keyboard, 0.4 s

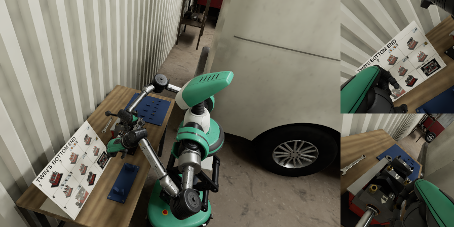R -134 937 947, 0 100 1, 15 -1 99, 1, tips 18 35 106, 18 57 108, 7 45 63, -10 42 56, -22 42 51. L -140 830 645, 0 100 -1, 97 0 -24, 22, tips 15 -21 124, 15 -72 125, 6 -43 74, -10 -40 66, -21 -39 60. Base. Camera 1112, 9 63 77, 99 -14 0

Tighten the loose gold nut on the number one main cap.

R> a2 r2 w1 q18 z4 thumb -1 -11 5 index -2 10 4
